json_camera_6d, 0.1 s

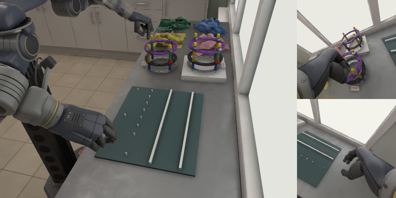R -122 91 557, 10 53 84, 98 7 -16, 24, tips 15 27 125, 24 66 125, 7 67 125, -10 40 66, -22 39 60. L -6 -309 1121, 25 80 55, -96 28 3, 0, tips 24 -45 82, 17 -48 125, 6 -43 75, -10 -40 67, -22 -38 61. Base. Camera 641, -4 -79 -62
{"right": {"position": [-0.122, 0.091, 0.557], "rotation": [0.142, -0.846, 0.514, 0.985, 0.070, -0.158], "gripper": 0.024, "thumb": [0.015, 0.027, 0.125], "index": [0.024, 0.066, 0.125], "middle": [0.007, 0.067, 0.125], "ring": [-0.010, 0.040, 0.066], "little": [-0.022, 0.039, 0.060]}, "left": {"position": [-0.006, -0.309, 1.121], "rotation": [0.134, 0.530, -0.837, -0.958, 0.284, 0.026], "gripper": 0.000, "thumb": [0.024, -0.045, 0.082], "index": [0.017, -0.048, 0.125], "middle": [0.006, -0.043, 0.075], "ring": [-0.010, -0.040, 0.067], "little": [-0.022, -0.038, 0.061]}, "base": [0.000, 0.000, 0.000]}

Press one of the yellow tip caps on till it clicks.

{"right": {"position": [-0.122, 0.091, 0.557], "rotation": [0.142, -0.846, 0.515, 0.985, 0.070, -0.158], "gripper": 0.024, "thumb": [0.015, 0.027, 0.124], "index": [0.024, 0.067, 0.125], "middle": [0.006, 0.067, 0.125], "ring": [-0.010, 0.040, 0.066], "little": [-0.021, 0.039, 0.060]}, "left": {"position": [-0.006, -0.299, 1.130], "rotation": [0.134, 0.530, -0.837, -0.958, 0.284, 0.026], "gripper": 0.000, "thumb": [0.022, -0.044, 0.080], "index": [0.017, -0.048, 0.124], "middle": [0.006, -0.044, 0.075], "ring": [-0.010, -0.040, 0.066], "little": [-0.022, -0.039, 0.060]}, "base": [0.000, 0.000, 0.000]}
